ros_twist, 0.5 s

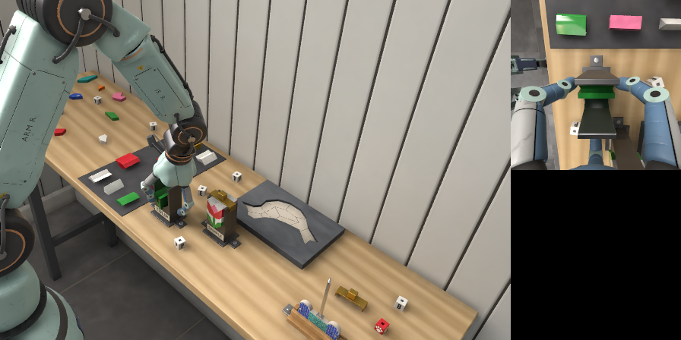R 377 48 64, 0 27 -96, 86 -49 -14, 67, tips 0 -38 148, 33 21 148, -41 23 147. Base. Camera -158 -640 820, 62 50 -61, 67 -74 8

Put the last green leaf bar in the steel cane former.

twist: {linear: {x: -0.001, y: 0.006, z: 0.122}, angular: {x: 0.00, y: 0.00, z: 0.00}}
gripper: {position: 0.075}
thumb: {thumb_x: 0.000, thumb_y: -0.005, thumb_z: -0.001}
index: {index_x: 0.003, index_y: 0.001, index_z: -0.002}
middle: {middle_x: 0.011, middle_y: -0.006, middle_z: 0.000}
cmd_vel: {linear: {x: 0.000, y: 0.000}, angular: {z: 0.000}}
